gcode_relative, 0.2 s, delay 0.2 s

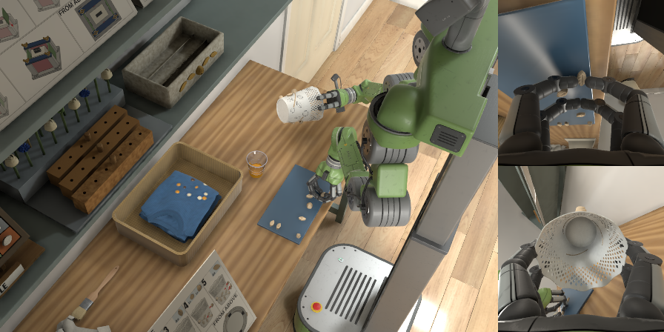R 436 -247 161, 57 81 14, 63 -32 -71, 112, tips 19 -64 147, 18 64 147, -18 64 147, -18 -62 147. L 262 14 16, 6 34 -94, -99 17 0, 8, tips 19 12 130, 18 -12 130, -18 -6 130, -18 6 130. Base. Camera -22 1138 1606, 28 -55 -78, -87 -49 3

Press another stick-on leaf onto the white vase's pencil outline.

T1 G91 G1 X0.0 Y0.0 Z0.0 A0.0 B0.0 C0.0 S97.0
T2 G91 G1 X1.0 Y-0.6 Z6.0 A0.0 B0.0 C0.0 S0.0
